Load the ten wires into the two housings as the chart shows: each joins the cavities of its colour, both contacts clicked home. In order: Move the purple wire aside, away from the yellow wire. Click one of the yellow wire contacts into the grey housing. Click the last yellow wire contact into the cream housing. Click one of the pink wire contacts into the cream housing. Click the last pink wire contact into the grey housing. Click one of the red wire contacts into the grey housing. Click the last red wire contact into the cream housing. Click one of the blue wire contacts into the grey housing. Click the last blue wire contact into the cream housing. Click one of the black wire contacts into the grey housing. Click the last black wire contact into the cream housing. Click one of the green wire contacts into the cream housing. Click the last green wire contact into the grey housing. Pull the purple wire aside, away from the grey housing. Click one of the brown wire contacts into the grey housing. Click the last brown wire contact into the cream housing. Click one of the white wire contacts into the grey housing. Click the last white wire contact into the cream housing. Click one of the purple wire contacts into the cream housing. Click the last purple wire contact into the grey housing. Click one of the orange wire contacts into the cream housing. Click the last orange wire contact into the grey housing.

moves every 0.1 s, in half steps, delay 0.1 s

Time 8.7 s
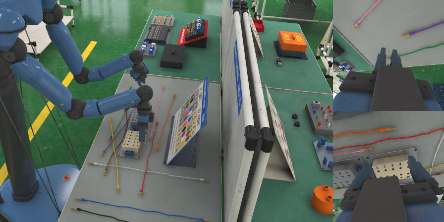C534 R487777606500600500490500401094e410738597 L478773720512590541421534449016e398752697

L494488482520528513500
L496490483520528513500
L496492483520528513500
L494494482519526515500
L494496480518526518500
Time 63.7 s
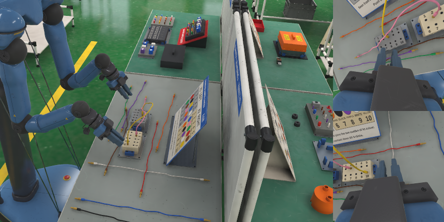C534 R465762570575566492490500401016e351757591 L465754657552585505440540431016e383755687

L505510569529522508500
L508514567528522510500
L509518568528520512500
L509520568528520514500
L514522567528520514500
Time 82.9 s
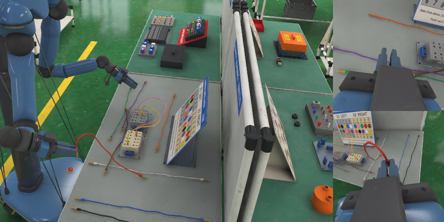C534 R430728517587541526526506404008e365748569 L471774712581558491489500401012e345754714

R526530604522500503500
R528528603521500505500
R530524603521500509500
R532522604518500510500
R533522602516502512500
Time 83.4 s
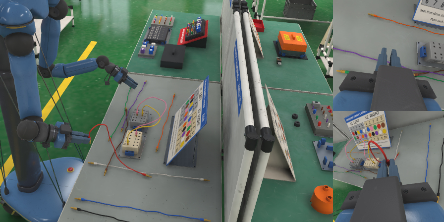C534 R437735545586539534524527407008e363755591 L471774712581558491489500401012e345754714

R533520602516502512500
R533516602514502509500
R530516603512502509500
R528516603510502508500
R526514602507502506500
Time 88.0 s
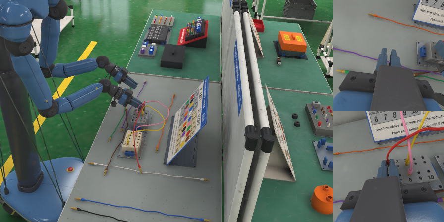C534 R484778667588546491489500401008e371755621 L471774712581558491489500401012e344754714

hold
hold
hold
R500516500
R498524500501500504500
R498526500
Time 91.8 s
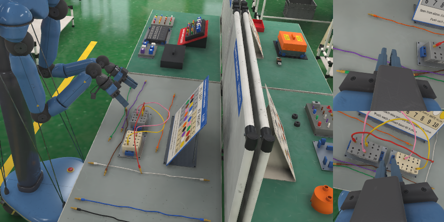C534 R463754630563578495535467412015e366757612 L471774712581558491489500401012e344754714

R488498426475482521500
R484498427475482519500
R478500425475482519500
R474504423475482519500
R473508420475480519500
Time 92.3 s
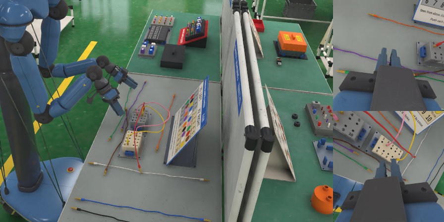C534 R458755609549586486557457430015e369756610 L471774712581558491489500401012e345754714

R473512418475480519500
R481516420475482519500
R492518425475482519500
R511518433475482519500
R529516443475482521500
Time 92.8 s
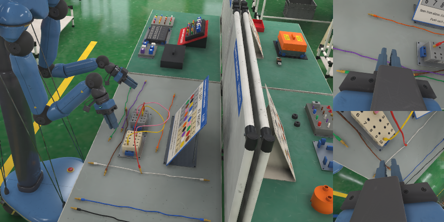C534 R455759588537589474576455453015e371756607 L471773712581558491489500401012e344754714

R546516457476484523500
R561516473478486524500
R569516487480486526500
R569516495481486529500
R561520503483488529500
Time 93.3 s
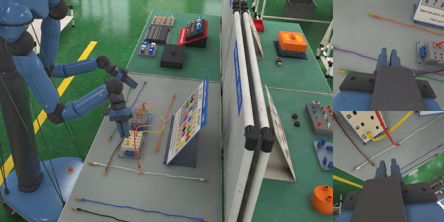C534 R471764581519590461591469473015e391751607 L471774712581558491489500401012e345754714

R552526507485492529500
R535540510491494533500
R519550508495496532500
R503552505498498526500
R493546503501500521500
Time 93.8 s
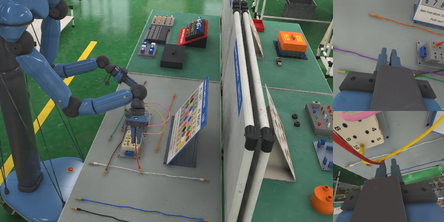C534 R479775583495588454598495479015e405743609 L471774712581558491489500401012e344754714

R493526503502500511500
hold
hold
hold
hold
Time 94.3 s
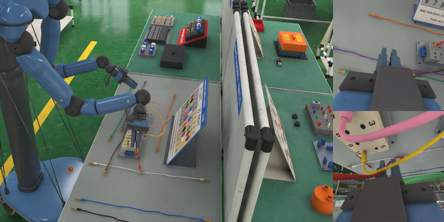C534 R478779583490588454598500479015e406743609 L471774712581558491489500401012e344754714

hold
hold
R502500500
hold
hold
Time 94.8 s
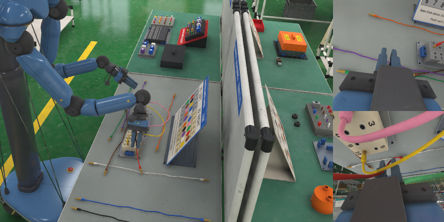C534 R479779583490588454598500479015e406743609 L471774712581558491489500401012e345754714

hold
R507506477500490500500
R514514454500480500500
R517520442500474500500
R519522443500472500500
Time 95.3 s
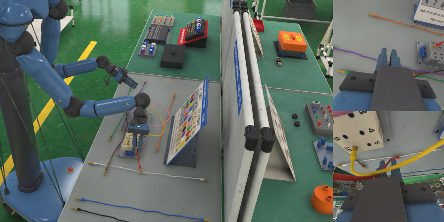C534 R481781575496588453600500492015e405743606 L471774712581558491489500401012e345754714

R518524449500470500500
R515524458500468500500
R513526468500468498500
R511526478498470498500
R507526487498474500500
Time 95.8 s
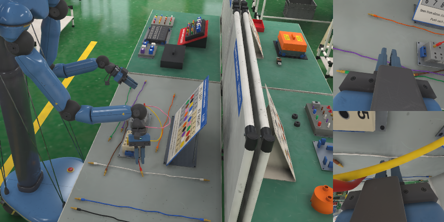C534 R486789565510588454598500521015e401745602 L471774712581558491489500401012e345754714

R504522493500478500500
R502522498500486500500
R500522500
R500518500
R500512500
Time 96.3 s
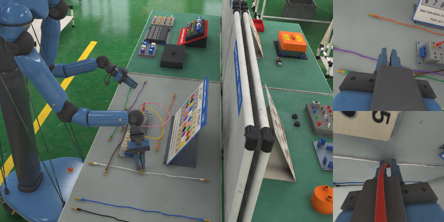C534 R486795564514588455595501531015e399746602 L471774712581558491489500401012e345754714

R500506500
hold
hold
R500506500502500500485
hold
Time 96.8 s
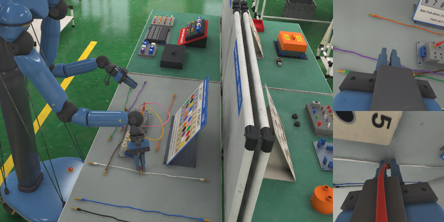C534 R486795564515588455595500531015e399746602 L471774712581558491489500401012e344754714

hold
hold
hold
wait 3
R500484500504504493500
R502460500510510484500
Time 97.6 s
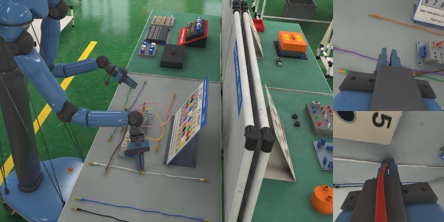C534 R486795564515589456595499531008e398747602 L471774712581558491489500401012e344754714

R502440502515514479500
R497432505518516475500
R493432511516518473500
R489434512516518473500
R487436513518518473500
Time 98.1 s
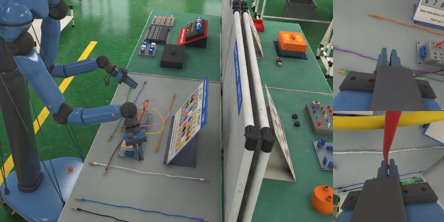C534 R486778566530589466595474515008e392749601 L471773712581558491489500401012e345754714

R487436513518518473500
R482434515518520473500
R482428515516520473500
R482426516514520474500
R486426517512522474500
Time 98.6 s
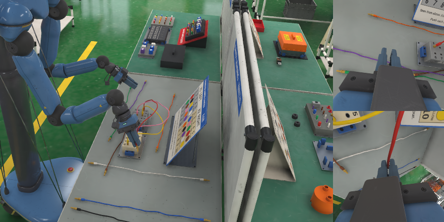C534 R481759569547584473586449492008e387752601 L471774712581558491489500401012e345754714

R488426518510524474500
R492426519508524473500
R495430523506524475500
R496436526506526475500
R496442526504526474500
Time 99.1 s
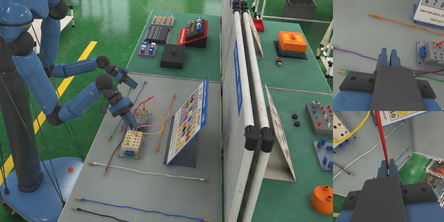C534 R478739575560573467566432469008e387752604 L471774712581558491489500401012e345754714

R496448526504526474500
R494458525504526472500
R491466523506524473500
R487476522510524475500
R485486521515524479500
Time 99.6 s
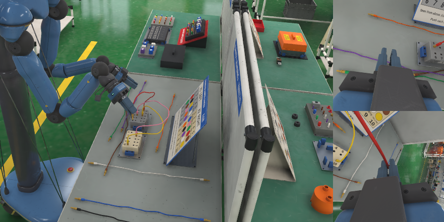C534 R476727582567559455538421452008e384753608 L471774712581558491489500401012e345754714

R483498519522522482500
R482510516528520486500
R482522516529518488500
R482530516529518488500
R484538517531518489500
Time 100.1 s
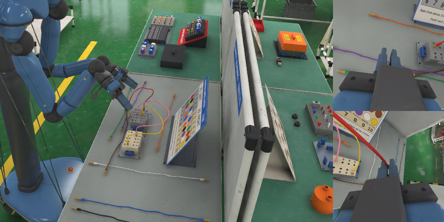C534 R472729587567559455514431429008e379755610 L471774712581558491489500401012e345754714

R487548520531518490500
R491556523531518490500
R494560525531516489500
R498566526530516486500
R500570529530516484500
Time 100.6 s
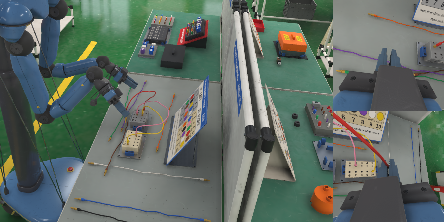C534 R469744593566565462494454411008e367757609 L471774712581558491489500401012e345754714

R503570531529512480500
R506570530526510477500
R510568527524510475500
R514564520525508473500
R521558509523506472500
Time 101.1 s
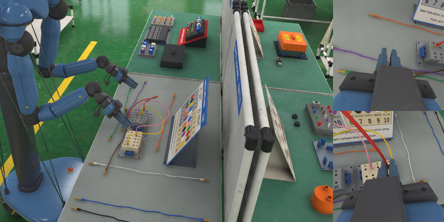C534 R471763601575559470477481405008e352757608 L471774712581558491489500401012e345754714

R525550499520504474500
R522536493513502478500
R519524490507502485500
R510510494504500493500
hold
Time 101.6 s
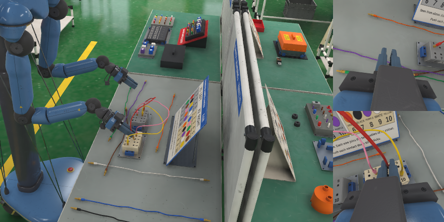C534 R476774600584548475472500404008e348757607 L471774712581558491489500401012e345754714

hold
R500500500
hold
hold
R500502500
R498506500
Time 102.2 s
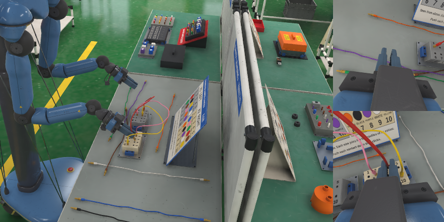C534 R476774600585547476472500404008e348757607 L471774712581558491489500401012e345754714

R498516500
R498522500
R498516500
hold
R500516498
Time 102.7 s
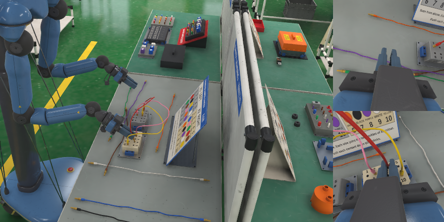C534 R476776600586545475472500404008e347757607 L470773712581557491489500401012e344754714

R502514498
hold
hold
hold
hold
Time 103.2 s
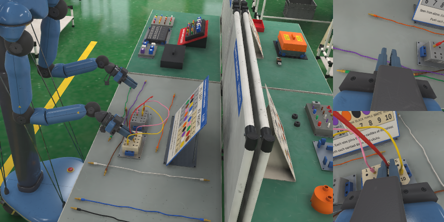C534 R476777600585546475472500404008e347757607 L470773712581557491489500401012e344754714

hold
R504514499
R504516499
hold
R504516499502500502500
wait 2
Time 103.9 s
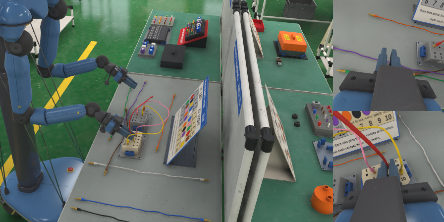C534 R476777600586545475472500404008e346757607 L470773712581557491489500401012e344754714

R504496499
R504482499
R502486500
R496502501
R496506501
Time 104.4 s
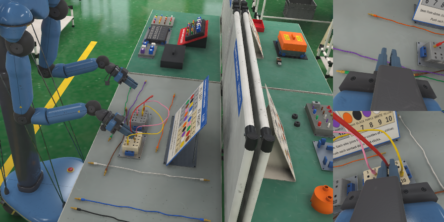C534 R476775600585547476472500404008e347757607 L471774712581558491489500401012e345754714

R498506500
R500514500
R500520500
R500518500
hold
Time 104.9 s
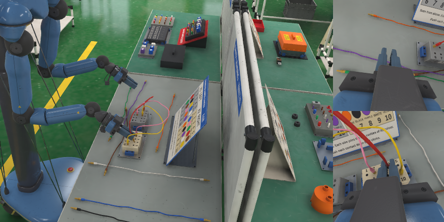C534 R476777600586545475472500404008e346757607 L471773712581557491489500401012e345754714

R500518500
hold
R500516500
R500504500
R502492500
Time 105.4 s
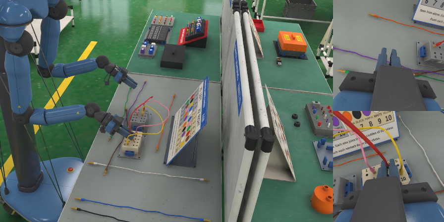C534 R476777600586545475472500404008e346757607 L471773712581558491489500401012e344754714

R507490497
R511494496
R507500497
R502504500
R500512500
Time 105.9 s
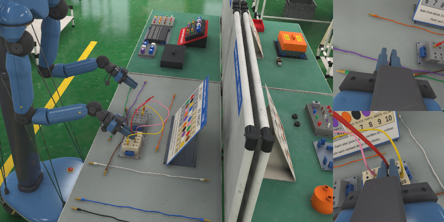C534 R477776599585547476472500404008e348757608 L471773712581558491489500401012e345754714

R500522500
R500524500
hold
hold
hold
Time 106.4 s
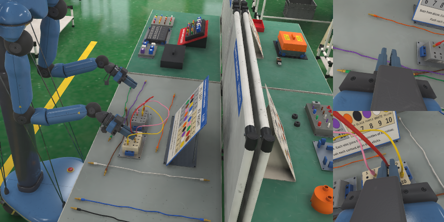C534 R477776599586544475472500404008e348757607 L470773712581557491489500401012e344754714

hold
hold
hold
R500508498
R500494498
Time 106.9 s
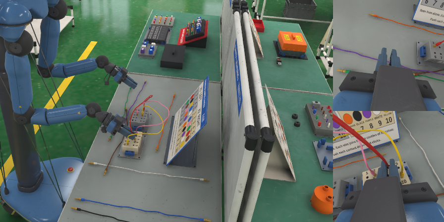C534 R477776599586545475472500404009e348757608 L470773712581557491489500401012e344754714

R502490500
hold
hold
R498498500
hold
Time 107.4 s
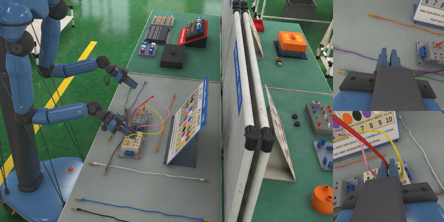C534 R477775599585547476472500404008e348757608 L471773712581558491489500401012e345754714

hold
R500500498502502509500
R500500498506502518500
R502498500508500526500
R504498501508500530500
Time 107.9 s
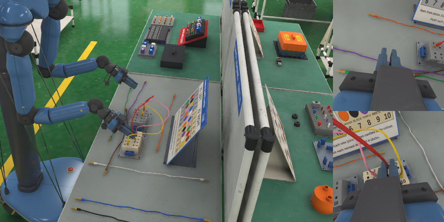C534 R477775599578558477472500404008e353757608 L471773712581558491489500401012e345754714

R504500499510500531500
R504500499510500529500
R502500500507500524500
R500500500504500517500
hold
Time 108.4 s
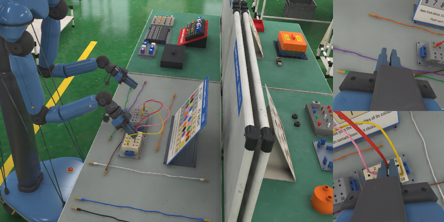C534 R478775599562576482472500404008e366757608 L471774712581558491489500401012e345754714

hold
R500498500500500500500
hold
hold
hold
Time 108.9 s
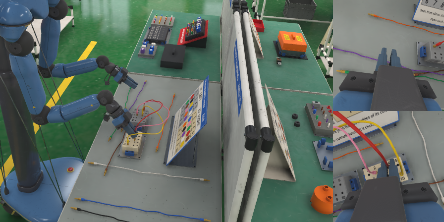C534 R478775599562577482472500404008e367757608 L471774712581558491489500401012e345754714

R500502498
R500506498
R500516500
R500522500
R500516500
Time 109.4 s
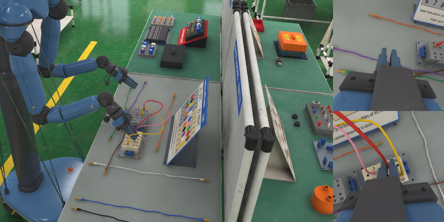C534 R478777599562576482472500404009e366757608 L471773712581558491489500401012e345754714

R500510500
hold
hold
hold
hold
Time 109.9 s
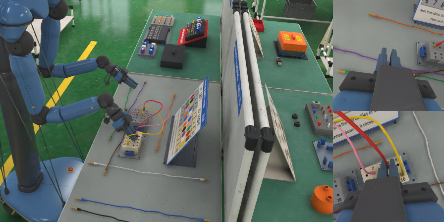C534 R478779599562577482472500404008e366757608 L471774712581558491489500401012e345754714

R500510500
R498520500502500502500
R498526500501500504500
R498532500
R498530500501500506500
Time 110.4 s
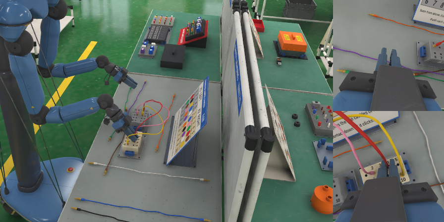C534 R478780599562576482472500404009e365757608 L470773712581557491489500401012e344754714

hold
hold
R498514500501500504500
R500506500502500502510
R500504500502500502504
hold
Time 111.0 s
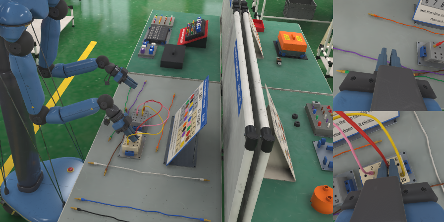C534 R478780599562576482472500404008e365757608 L471774712581558491489500401012e345754714

R500504500500500500500
hold
hold
hold
hold
R496496501
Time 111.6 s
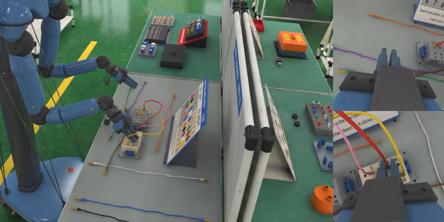C534 R478781599562576482472500404012e365757608 L471773712581558491489500401012e345754714

R483482504
R468464507
R465440509
R469422511502500502500
R482412508501500504500
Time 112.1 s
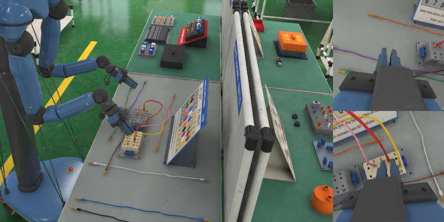C534 R471768601562577482472501404012e363757608 L471773712581558491489500401012e345754714

R495414503499500504503
R502426500
R502444498502500502500
R502468498
hold
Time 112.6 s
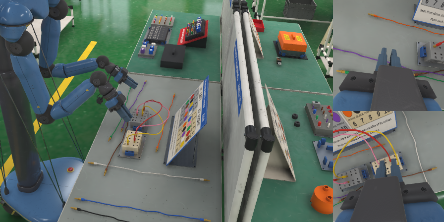C534 R471751601560578483472500404015e373756609 L471774712581558491489500401012e345754714

hold
hold
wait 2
R500496500 L500496500
R500484500e500486500 L500486500e500486500
R500470500e498470500 L500470500e500470500
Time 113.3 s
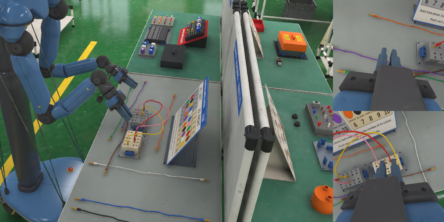C534 R471750601560578483472500404015e374755609 L471772712581558491489500401012e345753714

R500458500e498460500 L500458500e500460500
R498450500e504458501 L498450500e502458500
R498450500e504458501 L500450500e502458500
R500454500e502458500 L500454500e502460500
R500458500e500460500 L500458500e500460500
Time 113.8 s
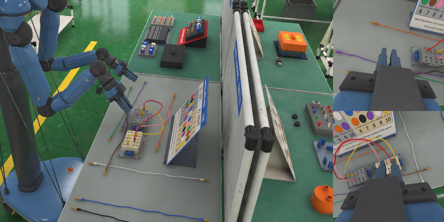C534 R470737601560578483472500404015e375743609 L471759712581558491489500401012e345742714

R500462500e498460500 L500462500e500460500
R500460500e498460500 L500460500e500460500
R500460500e500460500 L500460500e500460500
R500460500e500460500 L500460500e500460500
R500460500e498460500 L500462500e500460500
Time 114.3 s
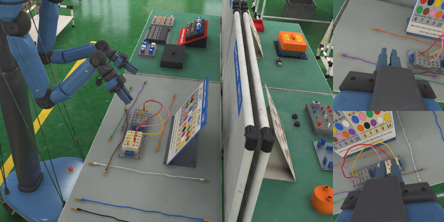C534 R471726601560578483472500404015e375732609 L471748712581558491489500401012e345731714

R500468500e494460501 L500468500e498458500
R500482500e490470500 L500480500e496468499
hold
hold
R500498500
